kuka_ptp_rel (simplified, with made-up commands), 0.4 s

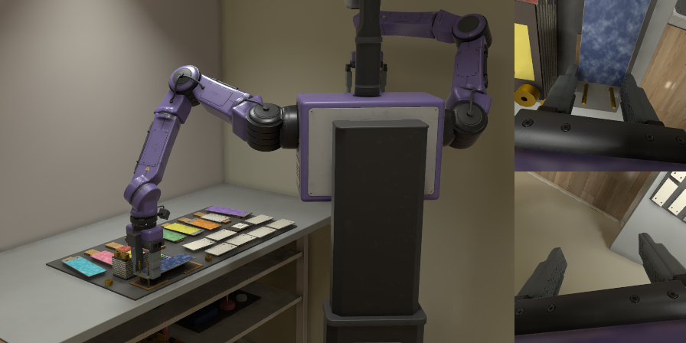R joints 142 19 60 82 102 112 -167, 484 -75 461, 0 0 -100, 0 100 0, 94. L joints 118 40 -64 121 106 -48 -4, 67 564 44, 0 0 -100, -63 -78 0, 55. Torso joints 826. Base. Camera -1448 280 678, 97 -1 -24, -1 -100 -1

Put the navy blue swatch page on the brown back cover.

L: PTP_REL {A1 -0.65, A2 1.44, A3 1.61, A4 -0.88, A5 0.89, A6 1.28, A7 -1.47}
L: GRIP(47.1)
